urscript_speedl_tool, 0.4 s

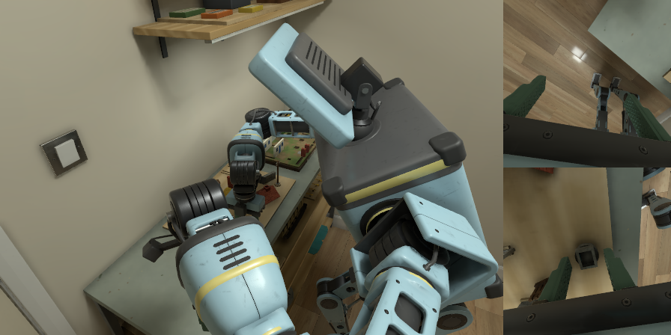R -44 698 706, 0 100 0, 91 0 -41, 46. L -88 497 332, 1 100 0, 9 0 100, 110. Base. Camera 741, -2 56 83, 100 4 0

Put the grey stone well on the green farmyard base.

speedl(in_tool([0.004, -0.001, 0.024, 0.00, 0.00, 0.00]), a=5) # right
rq_move(148) # right
speedl(in_tool([0.000, 0.000, 0.000, 0.00, 0.00, 0.00]), a=5) # left
rq_move(0) # left
set_base([0.000, 0.000, 0.000])
